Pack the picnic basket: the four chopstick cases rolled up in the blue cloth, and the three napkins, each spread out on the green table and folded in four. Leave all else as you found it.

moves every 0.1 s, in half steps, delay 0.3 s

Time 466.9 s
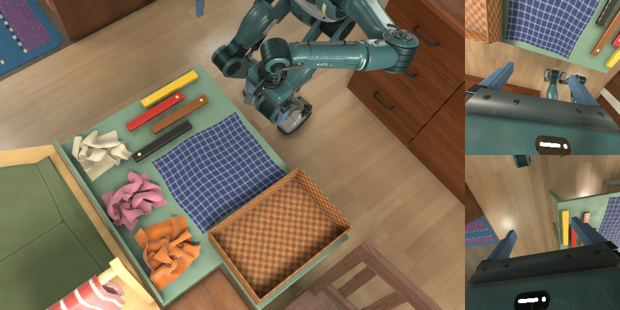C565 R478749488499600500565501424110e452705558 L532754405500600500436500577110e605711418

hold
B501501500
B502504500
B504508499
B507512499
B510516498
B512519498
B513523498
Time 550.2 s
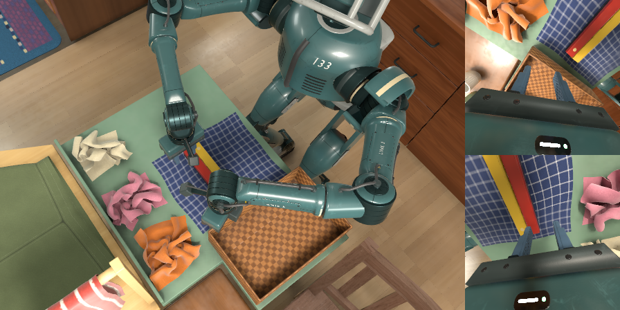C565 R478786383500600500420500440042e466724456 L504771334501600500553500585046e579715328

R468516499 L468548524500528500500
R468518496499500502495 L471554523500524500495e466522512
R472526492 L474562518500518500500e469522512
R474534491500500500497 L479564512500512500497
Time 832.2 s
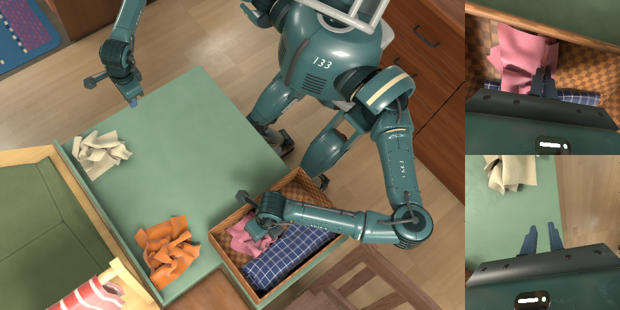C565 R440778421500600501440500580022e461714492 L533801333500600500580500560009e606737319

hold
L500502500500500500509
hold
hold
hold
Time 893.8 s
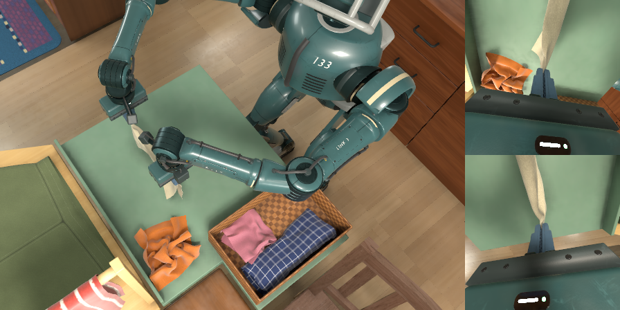C565 R442775404501600500420500440002e460722477 L475775359501600500580499560002e547732345

R526516519495500506500e497500535 L526518519495500506500
R526520519494500508500 L526520519494500508500
R526518519493500510500 L526518519495500511500
R526518519493500510500 L526518519495500511500
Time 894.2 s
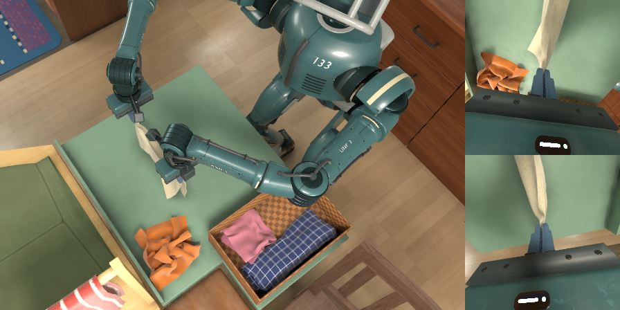C565 R445778407497600498420497440002e460722482 L479777362498600498580503560002e551732341

R524518518493500510500 L526518519493500510500
R524520518493500510500 L526520519493500510500
R524520518493498510500 L524520518493500510500
R524522518493498510500 L524522518493500510500
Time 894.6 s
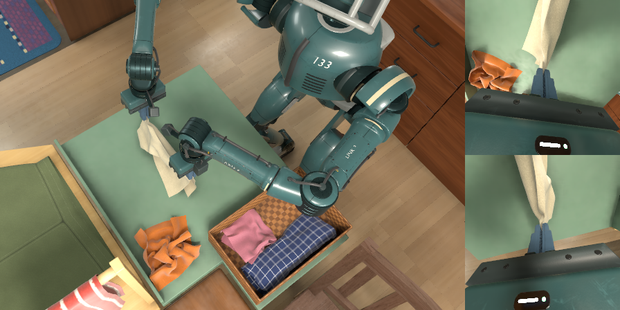C565 R451782411490599493421488440002e459723490 L484781366490599493579512560002e556734336

R523524517492500511500 L523522517493500510500
R523524517492500511500 L521522515493500510500
R523524517493500510500 L523524517493500510500
R523524517493500510500 L523524517492500511500
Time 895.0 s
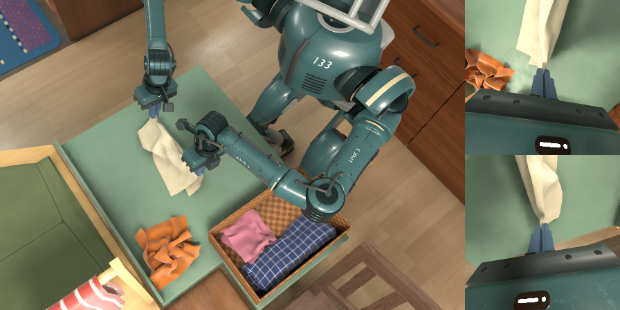C565 R456786415483598487423479441002e459724497 L489786370483598487578521559002e559736334

R521524515493500510500 L523524517492500511500
R521524515493500510500 L523524517493500510500
R523524517493500510500 L523524517494500508500
R523524517493500510500 L523524517493500510500
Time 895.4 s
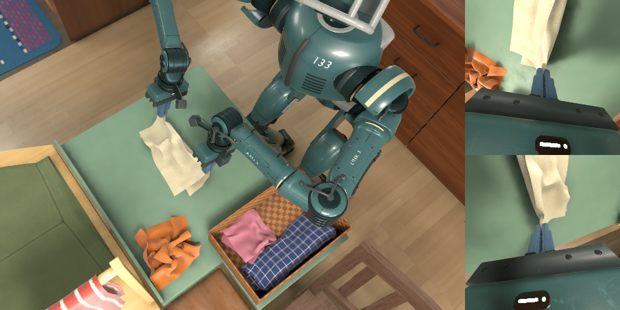C565 R460792419475595481425469442002e460727502 L494791374475595481576531557002e562739332

R523522517493500510500e502508511 L523522517493500510500
R519520514494500508500 L519520514494500508500
R516518512494500508500 L518520513495500506500
R513514509496500505500 L513514509496500505500
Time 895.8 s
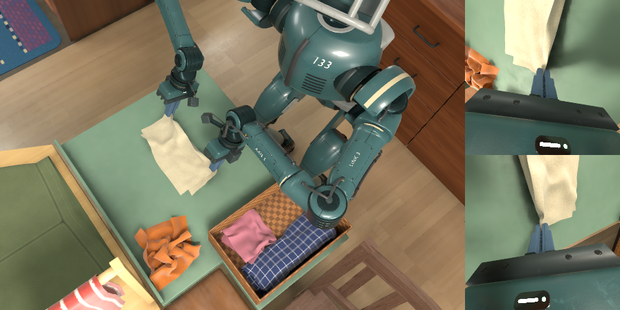C565 R465797422468592476427460444002e460730505 L499796377468592476573540555002e562741332

R508508506498500503500 L506508505498500503500
R503504502
hold
L502500501
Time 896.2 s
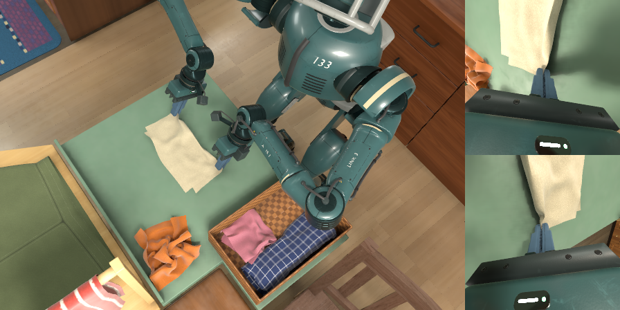C565 R469801425463589472429454446002e460732507 L503800380463589473571546554002e562744332

hold
R500500500500500500510 L500500500500500500510
R500498500500500500506 L500498500500500500507
R500494500500500500510 L500494500500500500507
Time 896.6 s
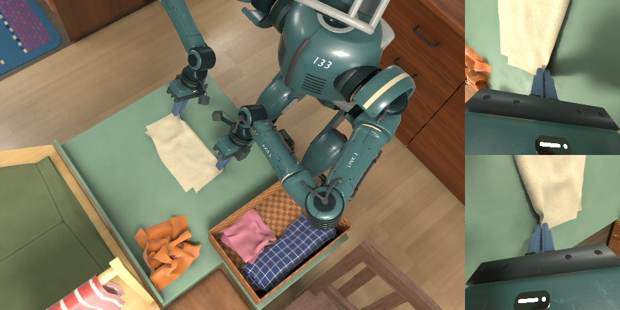C565 R469801425463588472430453446002e460733507 L503801380463589472571546554002e562744332

R500494500 L500494500
R500494500500500500508 L500494500498500499504
R502494501 L500494500
R503494502 L502494501
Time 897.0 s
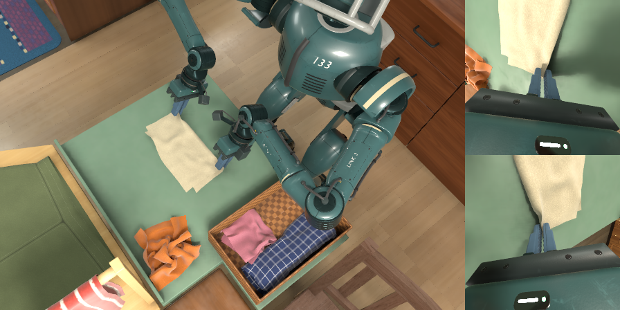C565 R469801425463588472430453446007e460732507 L503800380463589472571546554012e562744332

R502496501 L502496501
hold
hold
hold
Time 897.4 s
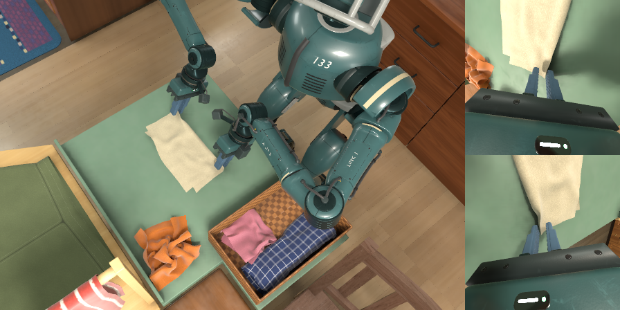C565 R470799426463588472430453446015e460732507 L503799381464589472571546553016e562743332

R503494502501500498500 L503494502503500500500
R505484504505500494500 L506484505505500496500
R506470505508500489500 L508474506508500489500
R505460506512502484505 L507468508512498484505
R497462508511508481500 L500472507516492485500
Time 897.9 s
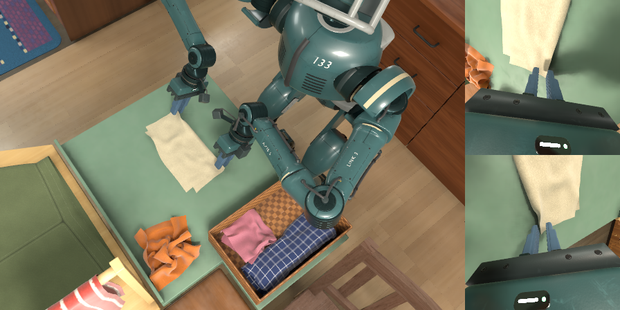C565 R470799426463589472429454446015e460731508 L503798381464589472571546554016e562743332

R487468508507514480500 L492482507517484487507
R480476507505518484500 L487490508514476491500
R476482509502520487500 L484492508512472494504
R473488510501522488500 L482494507511472498500
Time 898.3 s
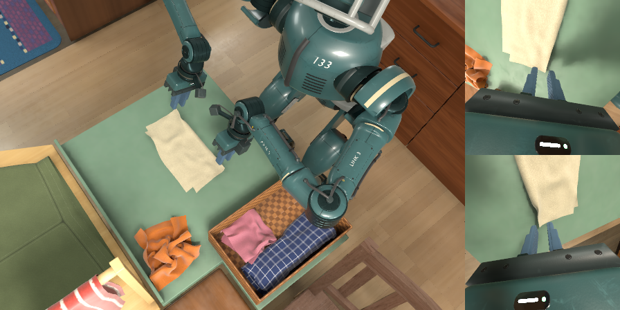C565 R470791427473594480424466445020e461727508 L505792382473594480573534559021e562740332

R473490510500524490500 L482496507511472498504e488498509
R473490510499524492500 L481498509508470499500
R475492511500522493500 L483498510508470499503
R473494510500522493500 L483498510508470499500
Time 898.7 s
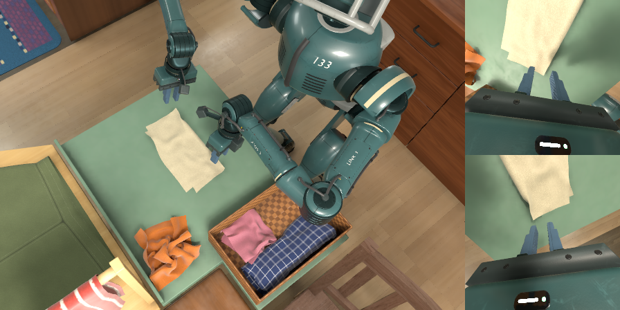C565 R466787429481597485413476456020e462726511 L501790384481597485562524575032e559741334

R474492508499522494500 L484498508507470500500
R476494509499524494500 L483498510507470500500
R474494508499524494500 L483498510508472499504
R474494508500524493500 L483500510508470499500
